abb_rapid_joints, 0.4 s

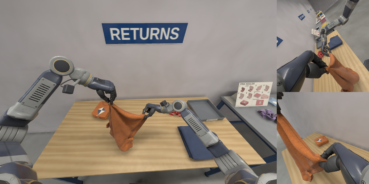R joints 48 45 -72 91 82 -62 12, 480 -34 1187, -33 62 -71, 88 47 0, 0, tips 14 37 125, 24 48 125, 6 49 126, -10 43 56, -22 42 51. L joints 51 81 -57 97 106 -88 -28, 446 141 1366, 1 -7 -100, -24 97 -7, 0, tips 15 -42 125, 24 -50 126, 6 -47 125, -10 -43 56, -22 -42 51. Torso joints 835. Base. Head 0 40. Camera 119 1 1706, 76 0 -65, 0 -100 0
T_ROB_R: MoveAbsJ [48.2,45.4,-71.6,91.0,82.1,-62.5,11.8], vmax, fine, tool0;
T_ROB_R: g_MoveTo 0.0;
T_ROB_R: Set_thumb [14.1,37.4,124.6];
T_ROB_R: Set_index [24.4,48.0,125.0];
T_ROB_R: Set_middle [6.3,49.1,125.6];
T_ROB_R: Set_ring [-10.4,43.2,55.6];
T_ROB_R: Set_little [-22.0,42.0,50.9];
T_ROB_L: MoveAbsJ [50.7,81.3,-57.2,96.8,105.7,-87.9,-28.1], vmax, fine, tool0;
T_ROB_L: g_MoveTo 0.0;
T_ROB_L: Set_thumb [15.2,-41.9,124.7];
T_ROB_L: Set_index [24.3,-50.0,125.7];
T_ROB_L: Set_middle [6.1,-47.0,125.5];
T_ROB_L: Set_ring [-10.2,-43.1,55.9];
T_ROB_L: Set_little [-22.0,-41.5,50.7];
Set_torso [835.2];
Set_base [0.0,0.0,0.0];
Set_head [-0.1,40.1];

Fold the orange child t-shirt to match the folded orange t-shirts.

T_ROB_R: MoveAbsJ [54.5,51.9,-71.5,101.9,77.1,-69.1,18.7], vmax, fine, tool0;
T_ROB_R: Set_thumb [20.7,79.5,100.3];
T_ROB_R: Set_index [16.3,27.9,114.4];
T_ROB_R: Set_middle [3.5,28.3,111.5];
T_ROB_R: Set_ring [-10.6,43.5,55.3];
T_ROB_R: Set_little [-21.3,41.3,51.3];
T_ROB_L: MoveAbsJ [52.3,81.3,-59.0,102.9,99.7,-83.3,-15.9], vmax, fine, tool0;
T_ROB_L: Set_thumb [21.4,-83.3,99.3];
T_ROB_L: Set_index [17.0,-28.0,114.3];
T_ROB_L: Set_middle [3.3,-27.6,112.2];
T_ROB_L: Set_ring [-10.7,-42.6,55.4];
T_ROB_L: Set_little [-21.5,-41.3,51.1];
Set_base [0.0,-0.1,0.0];
